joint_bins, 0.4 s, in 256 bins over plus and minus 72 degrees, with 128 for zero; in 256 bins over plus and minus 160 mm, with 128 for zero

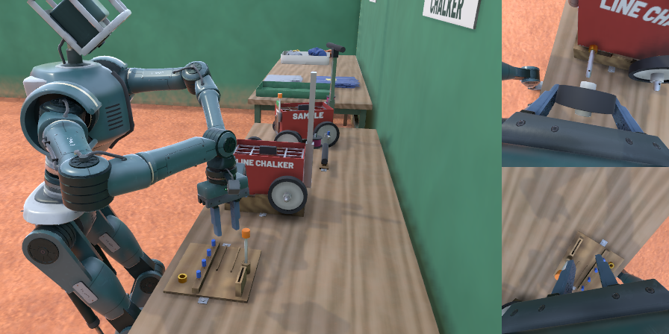R joints 77 68 -79 112 -100 91 104, 426 -330 942, 6 -6 -100, -87 -50 -2, 38. L joints 98 -11 -122 75 -84 88 158, 442 -5 880, 12 48 -87, 97 -25 -1, 89. Torso joints 399. Base. Camera 419 -1205 1459, 7 92 -38, 100 -7 0

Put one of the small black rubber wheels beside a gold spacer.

128 128 128 128 128 127 128 88 108 129 130 118 110 128 128 184 130 128 128 128
